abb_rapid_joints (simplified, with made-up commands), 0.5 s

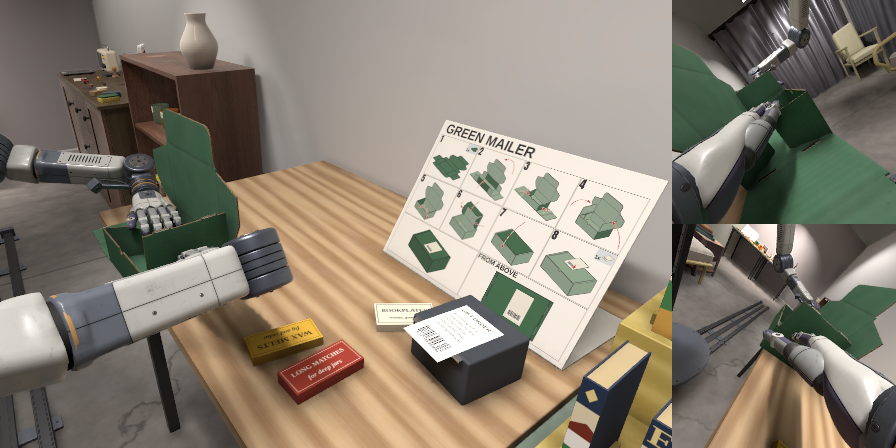R joints 8 53 -14 87 110 -82 -91, 417 -310 858, 0 33 -94, -2 94 33, 41, tips 74 81 90, 24 131 110, 4 143 111, -17 140 102, -39 122 86. L joints 27 24 -42 74 107 -72 -87, 445 28 808, -17 -51 -84, 11 84 -53, 28, tips 49 -106 74, 27 -144 97, 4 -153 101, -17 -145 97, -39 -122 86. Torso joints 754. Base. Camera 209 -900 1293, 56 70 -44, 78 -63 0
T_ROB_R: MoveAbsJ [7.8,52.7,-14.4,87.4,109.7,-82.2,-91.3], v10, fine, tool0;
T_ROB_R: g_MoveTo 41.0;
T_ROB_R: Set_thumb [74.3,80.9,89.6];
T_ROB_R: Set_index [24.5,130.5,109.8];
T_ROB_R: Set_middle [4.3,143.3,111.0];
T_ROB_R: Set_ring [-16.8,140.3,102.0];
T_ROB_R: Set_little [-39.5,122.5,86.1];
T_ROB_L: MoveAbsJ [26.6,24.3,-42.3,73.5,106.5,-72.2,-87.3], v10, fine, tool0;
T_ROB_L: g_MoveTo 27.8;
T_ROB_L: Set_thumb [48.6,-105.6,74.3];
T_ROB_L: Set_index [26.7,-143.5,96.7];
T_ROB_L: Set_middle [4.4,-153.3,101.4];
T_ROB_L: Set_ring [-17.2,-145.1,97.2];
T_ROB_L: Set_little [-39.4,-121.7,85.8];
Set_torso [753.6];
Set_base [0.0,0.0,0.0];

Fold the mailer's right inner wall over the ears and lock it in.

T_ROB_R: MoveAbsJ [8.1,52.6,-14.6,87.3,109.5,-82.3,-91.2], v10, fine, tool0;
T_ROB_R: g_MoveTo 96.0;
T_ROB_R: Set_thumb [17.0,-12.8,123.2];
T_ROB_R: Set_index [20.6,105.7,124.4];
T_ROB_R: Set_middle [4.3,103.6,126.1];
T_ROB_R: Set_ring [-12.6,106.8,121.3];
T_ROB_R: Set_little [-27.8,104.2,102.1];
T_ROB_L: MoveAbsJ [26.5,24.0,-42.4,72.2,106.5,-72.4,-87.7], v20, fine, tool0;
T_ROB_L: g_MoveTo 29.1;
T_ROB_L: Set_thumb [50.8,-104.5,75.7];
T_ROB_L: Set_index [26.9,-143.1,96.9];
T_ROB_L: Set_middle [4.5,-153.4,101.3];
T_ROB_L: Set_ring [-18.1,-144.4,97.7];
T_ROB_L: Set_little [-40.3,-120.9,87.0];
